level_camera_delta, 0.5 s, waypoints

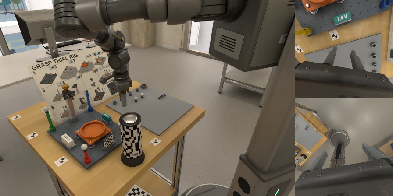R 500 112 987, 0 100 0, 94 0 34, 110. L -121 505 788, 0 100 0, -32 0 95, 44. Base. Camera 601, -1 53 85, 100 1 0

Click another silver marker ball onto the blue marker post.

R500500500500500500500 L550539639500500500500 B500500500
